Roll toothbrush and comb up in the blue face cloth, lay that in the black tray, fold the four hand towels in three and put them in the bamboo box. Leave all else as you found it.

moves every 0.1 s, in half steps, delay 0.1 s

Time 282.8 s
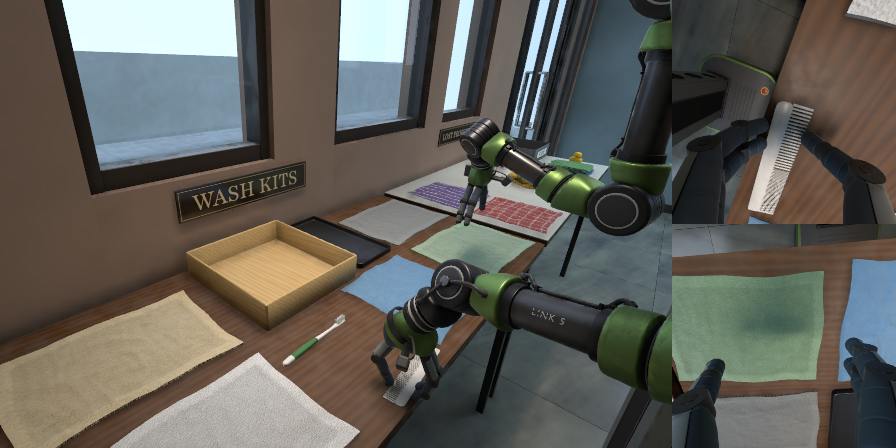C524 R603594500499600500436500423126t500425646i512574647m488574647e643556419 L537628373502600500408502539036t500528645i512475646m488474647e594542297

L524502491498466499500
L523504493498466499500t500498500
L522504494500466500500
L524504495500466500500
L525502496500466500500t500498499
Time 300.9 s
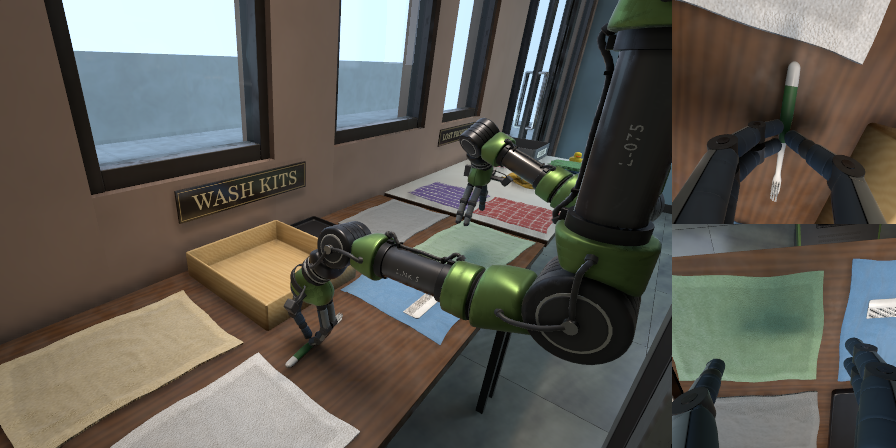C524 R603594500500600500436500423126t500425646i512574647m488574647e643556419 L495623401501600498415502552001t500509644i512491645m488491646e573556336

L567480540502506501500t500499502i500503501m500503501
L553488529
Lt500498501i500503501m500503501
L510498503501502498500t500499500i500501500m500501500
Lt500496499i500503499m500503499
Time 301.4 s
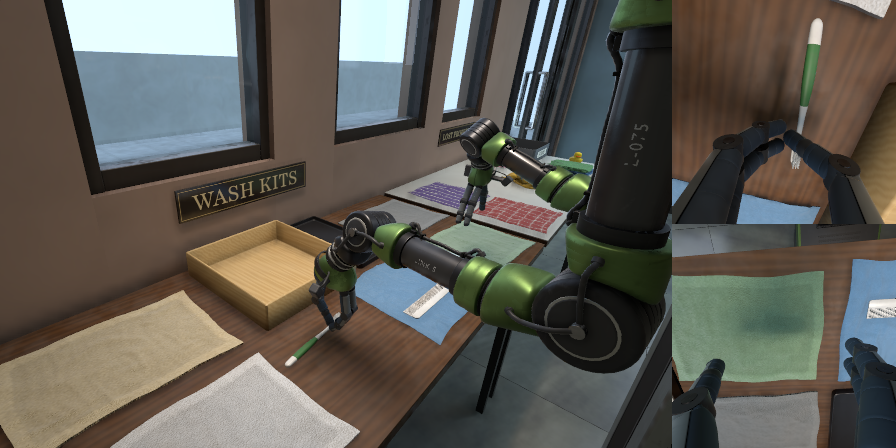C524 R603594500500600500436500423126t500425646i512574647m488574647e643556419 L504621407501600499416501554000t500508645i512494647m488494647e575556333

Lt500496498i500503498m500503498
Li500503499m500503499
Lt500499500i500501500m500501500
Lt500511504i500489504m500489504
Lt500530508i500467507m500467507
Lt500553505i500443504m500443504
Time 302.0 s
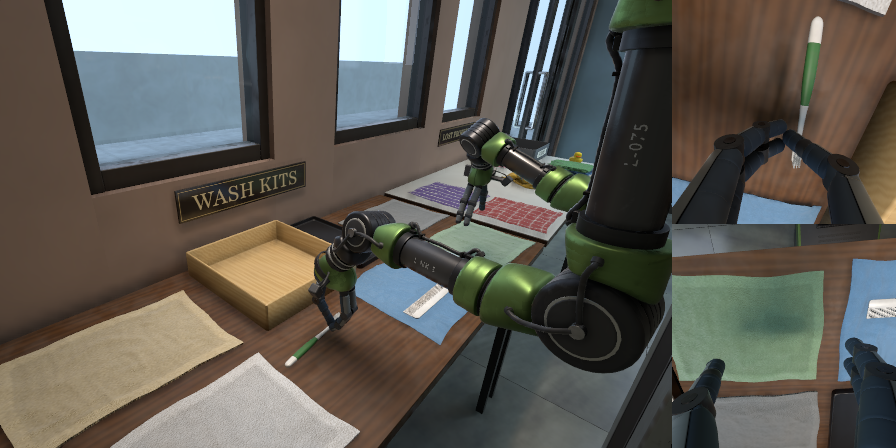C524 R603594500500600500436500423126t500425646i512574647m488574647e643556419 L504621407501600499417502555002t500510647i512491648m488491648e575556333

Lt500552500i500445499m500445499
Lt500537496i500465496m500465496
Lt500524494i500478494m500478494
hold
Lt500508497m500492497
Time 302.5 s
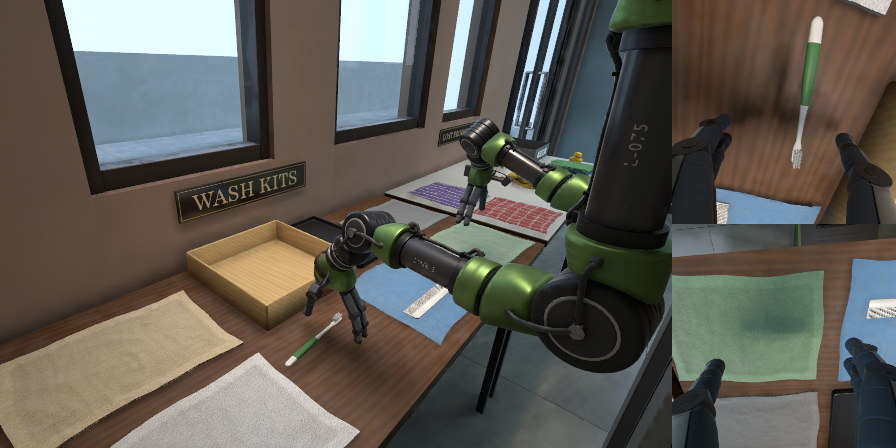C524 R603594500500600500436500423126t500425646i512574647m488574647e643556419 L504621407501600499417502555126t500572647i512429648m488429648e575556333

Lt500497498i500503498m500503498
L499500497t500489499i500511499m500511499
L498500496
L494500494t500489500i500511500m500511500
L494500494t500489500i500511500m500512500
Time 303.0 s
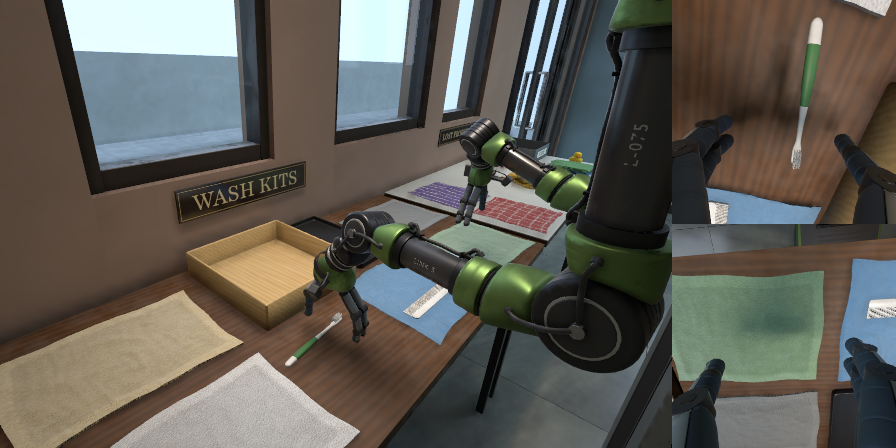C524 R603594500500600500436500423126t500425646i512574647m488574647e643556419 L504621407501600499417502555109t500564646i512438647m488438647e575556333

L492500493501498503500t500489500i500512500m500512500
L492500493t500489500i500511500m500511500
L492500490t500489499i500511498m500512497
L492502490t500489495i500512493m500512493
L492502490t500488490i500512488m500513487
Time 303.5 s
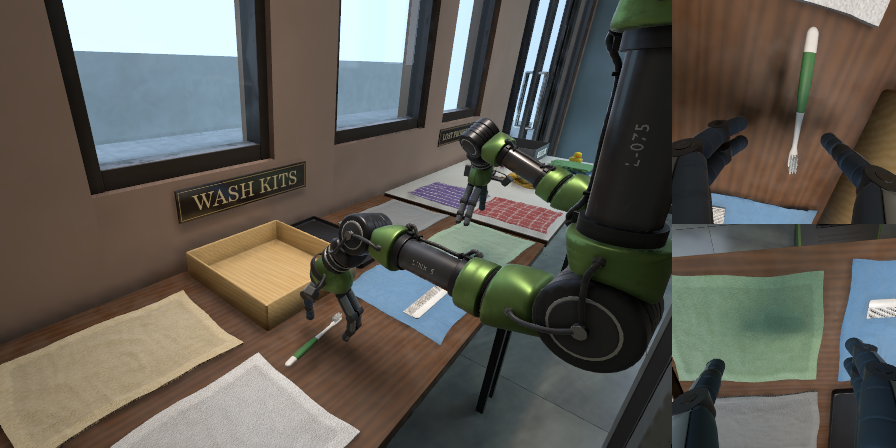C524 R603594500500600500436500423126t500425646i512574647m488574647e643556419 L502621405500600499416501554076t500548645i512455646m488455645e575556333

L491502492502498501500t500487485i500513486m500512487
L491500492t500488488i500511490m500511490
L491502492t500489492i500511494m500510495
L492502493t500490497i500509498m500508498
L491504495t500497498i500502499m500502499
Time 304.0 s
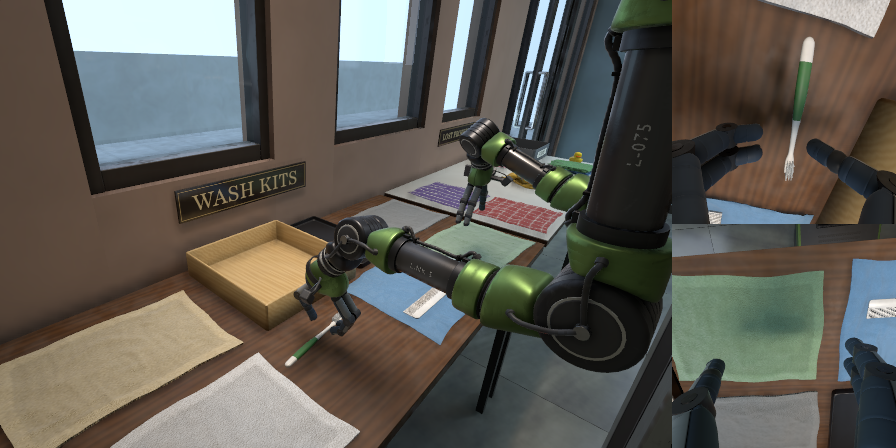C524 R603594500500600500436500423126t500425646i512574647m488574647e643556419 L500622404500600500416500554039t500529630i512473631m488473631e575556333

L491504495t500499500i500501500m500501500
L491504495t500499500i500501500m500501500
L491504495t500496499i500503499m500503499
L491504495501500503500t500499500i500501500m500501500
L490506494
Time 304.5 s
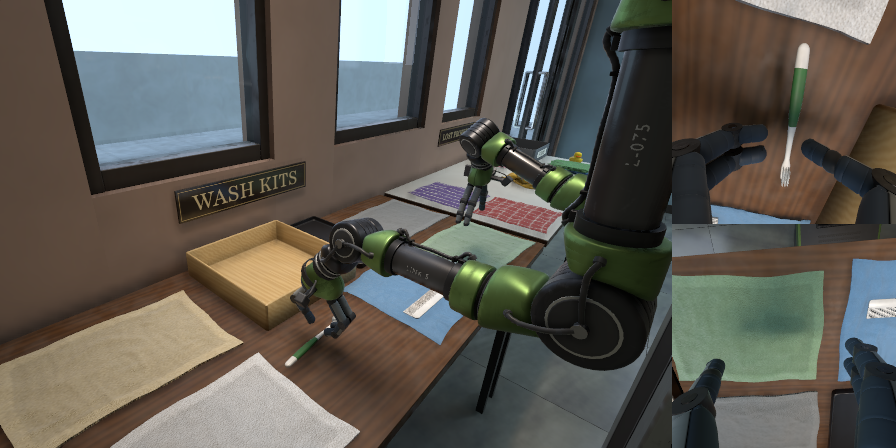C524 R603594500500600500436500423126t500425646i512574647m488574647e643556419 L498623403500600500416500554030t500524629i512477630m488477630e575556334

L491506492t500498500i500502500m500502500
L491506495t500500501i500500501m500500501
L491504495t500498500i500501500m500501500
L491504495
L492506493t500499500
